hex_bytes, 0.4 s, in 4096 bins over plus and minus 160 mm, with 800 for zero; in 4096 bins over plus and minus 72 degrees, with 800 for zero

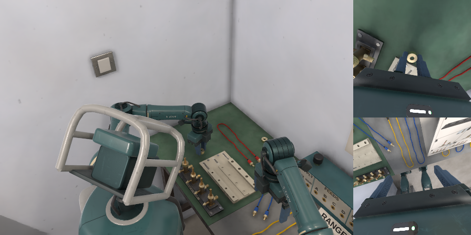R 200 829 594, 0 100 0, 39 0 -92, 110. L 20 1060 1045, 0 100 0, 67 0 74, 25. Base. Camera 1096, -5 64 77, 100 8 0

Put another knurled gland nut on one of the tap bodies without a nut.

8008008008008008000006FB5E36307FE8094F8DE7800800800
